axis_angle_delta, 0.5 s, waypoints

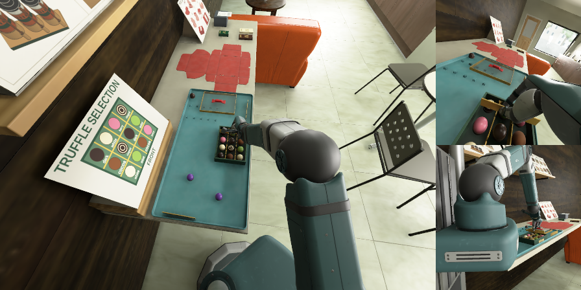R 339 628 74, -18 32 -93, 77 64 7, 0, tips 15 40 123, 16 52 125, 7 45 63. Base. Head 55 58. Camera -20 230 797, 30 43 -85, 82 -57 0

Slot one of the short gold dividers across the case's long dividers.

position: -0.2 0.0 -1.2; rotation: 0.43 0.33 0.84 0.4; thumb: 0.2 0.9 -0.3; index: 0.1 -0.9 -0.3; middle: 0.0 0.0 0.1
base: 0.0 0.0 0.0
head: -0.1 0.0
